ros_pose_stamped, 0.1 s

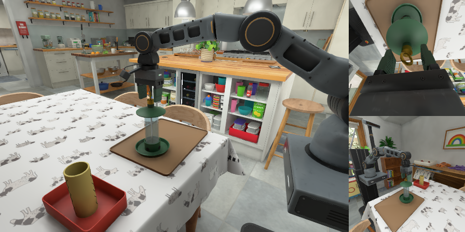R 665 56 237, 0 0 -100, 100 -9 0, 60. Camera 290 600 444, 41 -82 -40, -89 -45 1
pose: {position: {x: 0.6645, y: 0.0563, z: 0.2374}, orientation: {x: -0.739, y: -0.674, z: -0.002, w: 0.001}}
gripper: {position: 0.0602}

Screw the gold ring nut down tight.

pose: {position: {x: 0.6635, y: 0.0562, z: 0.2658}, orientation: {x: -0.739, y: -0.674, z: -0.006, w: -0.002}}
